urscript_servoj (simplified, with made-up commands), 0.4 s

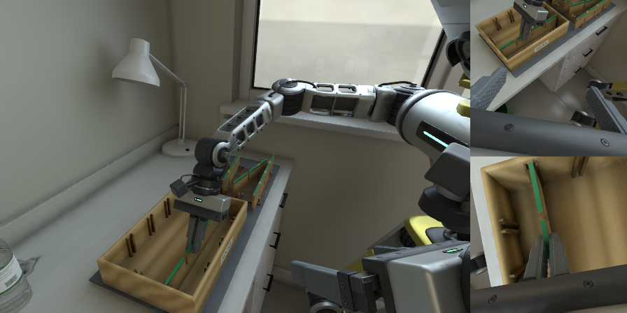R joints 90 12 -107 69 -73 48 -22, 547 43 66, 14 44 -89, 96 -30 0, 5. L joints 9 60 27 136 -74 88 -23, 329 228 267, 38 -66 -65, -91 -39 -14, 110. Torso joints 358. Camera 449 420 492, 4 -88 -47, -100 -7 4
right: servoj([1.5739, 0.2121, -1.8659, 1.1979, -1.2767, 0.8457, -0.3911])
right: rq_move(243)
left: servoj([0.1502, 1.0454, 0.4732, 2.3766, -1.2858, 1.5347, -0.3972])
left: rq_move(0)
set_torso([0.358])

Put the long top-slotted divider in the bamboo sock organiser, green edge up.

right: servoj([1.5917, 0.2183, -1.8591, 1.2100, -1.2718, 0.8598, -0.3837])
right: rq_move(208)
left: servoj([0.1494, 1.0447, 0.4743, 2.3770, -1.2856, 1.5352, -0.3972])
